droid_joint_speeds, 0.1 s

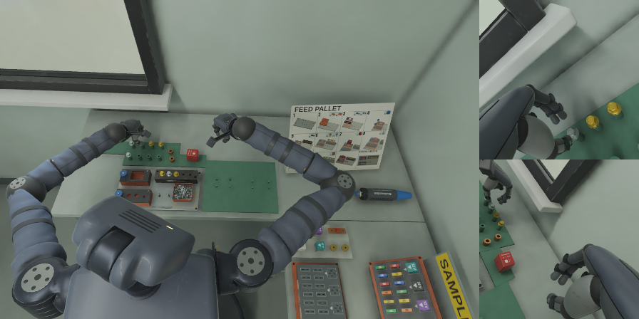R joints 91 60 -82 115 67 -62 36, 560 -200 228, 14 1 -99, 91 40 14, 19, tips 15 30 124, 24 64 125, 6 64 126, -10 40 66, -21 39 60. L joints 77 32 -85 79 48 -55 51, 697 143 72, 8 -1 -100, -99 12 -8, 24, tips 15 -28 125, 23 -66 125, 7 -67 125, -10 -40 66, -21 -39 60. Torso joints 680. Camera -82 -153 1062, 54 -10 -84, -11 -99 5

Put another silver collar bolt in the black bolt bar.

[0.00, -0.01, 0.00, -0.01, 0.00, 0.00, 0.00, 0.80, 0.000, 0.000, 0.000, 0.000, 0.000, 0.000, 0.000, 0.000, 0.000, 0.000, 0.000, 0.000, 0.000, 0.000, 0.000, -0.09, -0.03, -0.01, -0.07, -0.07, 0.08, 0.02, 0.75, 0.000, 0.000, 0.000, 0.000, 0.000, 0.000, 0.000, 0.000, 0.000, 0.000, 0.000, 0.000, 0.000, 0.000, 0.000, 0.000]
